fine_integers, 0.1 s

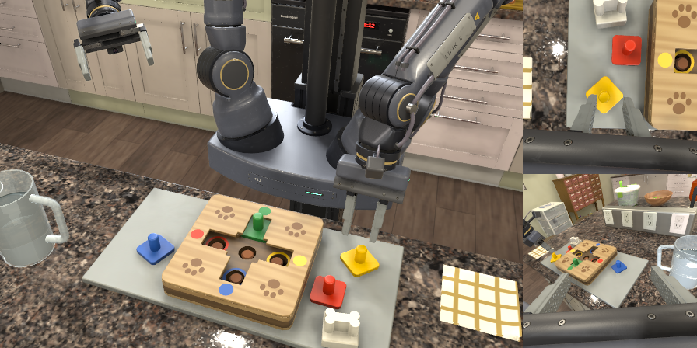R 289 -318 256, 71 62 -34, 63 -77 -10, 110. L 391 191 85, 32 -1 -95, -2 -100 0, 35. Camera 970 233 662, -73 -28 -63, -35 94 -1
28911,-31751,25601,-21482,-6820,-14449,11000,39081,19093,8512,30971,-344,5029,3518

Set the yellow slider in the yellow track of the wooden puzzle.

28913,-31759,25597,-21468,-6808,-14456,11000,39129,19918,8107,31001,8,5017,3518
